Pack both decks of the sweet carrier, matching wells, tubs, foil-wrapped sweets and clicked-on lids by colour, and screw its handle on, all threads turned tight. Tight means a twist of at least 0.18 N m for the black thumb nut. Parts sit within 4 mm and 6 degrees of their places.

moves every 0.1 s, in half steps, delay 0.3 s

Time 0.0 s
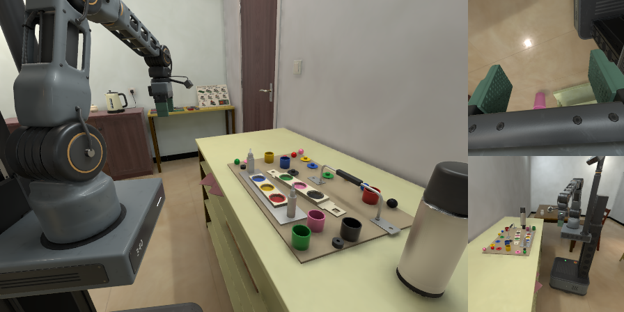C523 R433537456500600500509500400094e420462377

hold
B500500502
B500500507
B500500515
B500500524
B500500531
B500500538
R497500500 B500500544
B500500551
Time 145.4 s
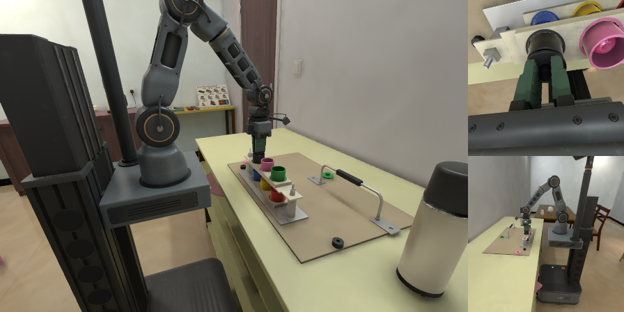C523 R520572441500600500531500405016e467461415

R500520500
R500524500
R500526500
R500524500
R500514500
R500504500500500500511
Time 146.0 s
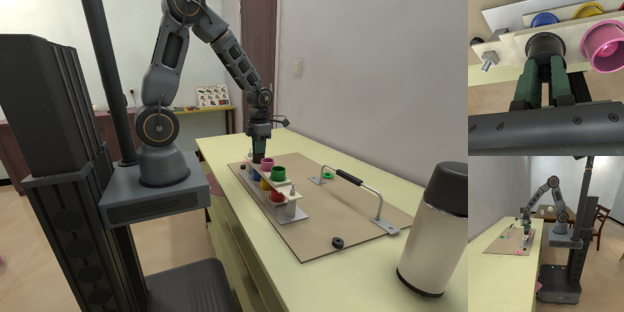C523 R520573441500600500531500405016e468462415

R500502500
hold
R500500500
hold
hold
hold
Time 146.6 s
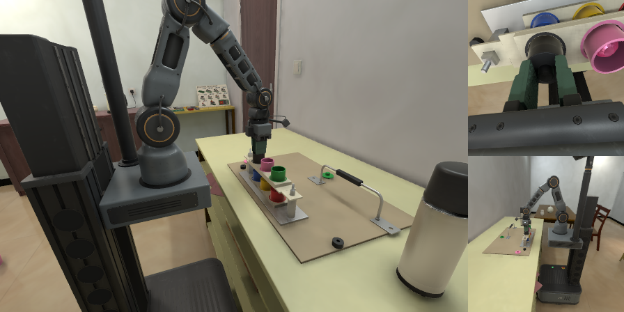C523 R520573441500600500531500405027e468462415

R500500500500500500483
hold
R500510500
R500518500
R500524500
R500530500
R499532499
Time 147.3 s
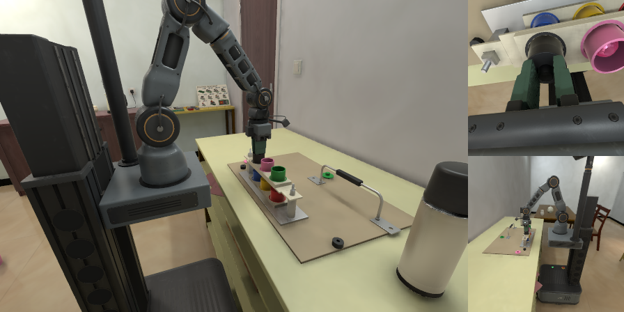C523 R520574441500600500531500405018e468462415

R499528499499500501493
R500514500
R500500500
R500496500
hold
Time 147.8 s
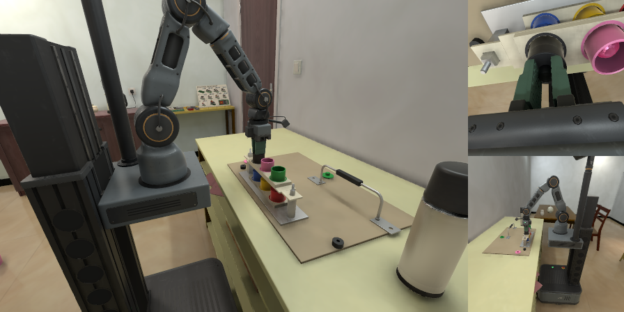C523 R520574441501600501531500405016e469462416

hold
hold
hold
hold
R500498500500500500510
hold
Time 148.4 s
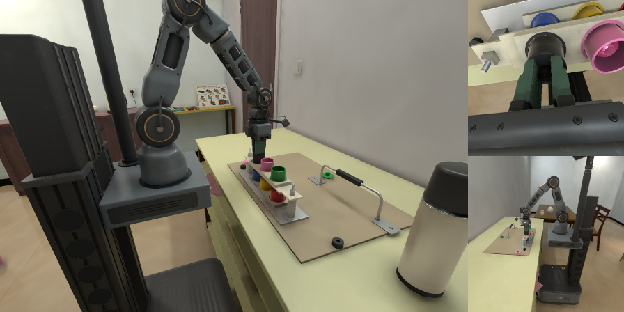C523 R520573441500600500531500405016e468462415

hold
hold
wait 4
R500486500
R500472503501500501507
R498468514
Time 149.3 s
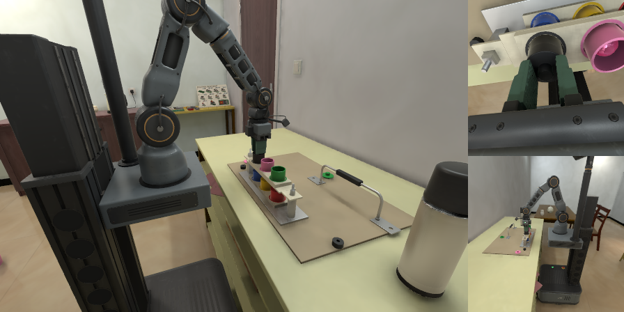C523 R520573441500600500531500405026e468462415

R495474531
R491480565
R487484595
R485492615
R482498624
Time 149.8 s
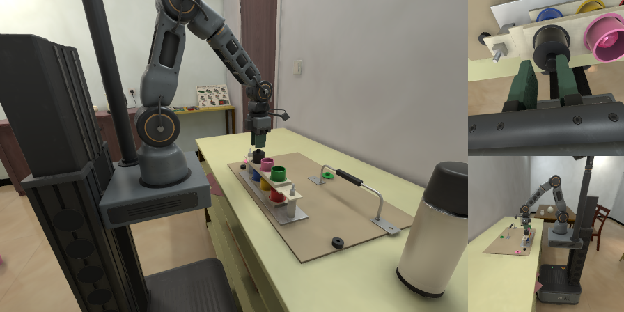C523 R519567444500600501531501405026e464460414

R482514624
R484534619
R486564602
R488588582
R493602554501500499500
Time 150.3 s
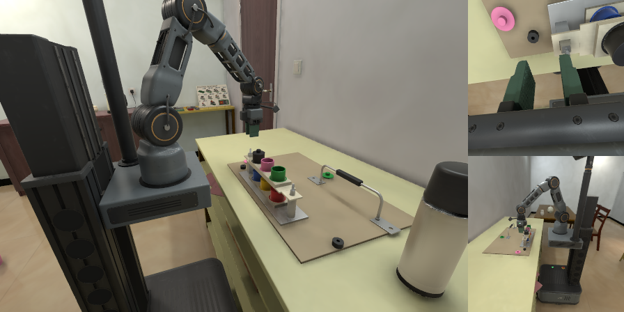C523 R515566473500600500531500405033e467464427

R497602530
R497580511
R499554501
R500526500
hold
